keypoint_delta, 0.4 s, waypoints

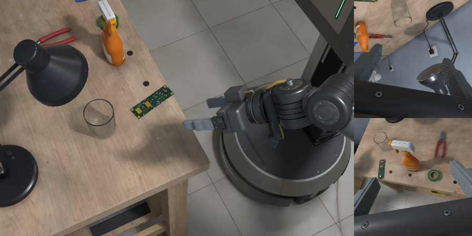R -79 767 991, -52 64 -57, -74 0 68, 110. L 52 861 464, -79 58 21, -51 -43 -74, 92. Camera 1154, 0 88 47, 100 0 0

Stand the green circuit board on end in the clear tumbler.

R500500500 L462601580507481484446451471
